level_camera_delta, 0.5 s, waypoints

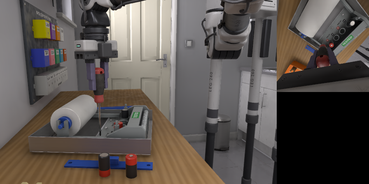R -112 97 625, 0 100 1, 68 -1 74, 31. Base. Camera 278, 0 19 98, 100 1 0

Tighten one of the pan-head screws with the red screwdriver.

R501501502500367499490 B500500500
